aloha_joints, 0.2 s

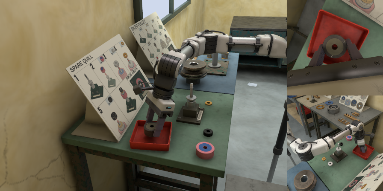R joints 16 92 -86 82 80 -81 -138, 832 279 42, 28 12 -95, 42 -91 1, 55. Torso joints 587. Camera 820 976 545, 4 -88 -47, -100 -2 -6
[0.276, 1.612, -1.496, 1.439, 1.389, -1.422, -2.406, 0.50, 0.587]

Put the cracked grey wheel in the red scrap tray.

[0.279, 1.589, -1.509, 1.445, 1.366, -1.404, -2.400, 0.41, 0.587]
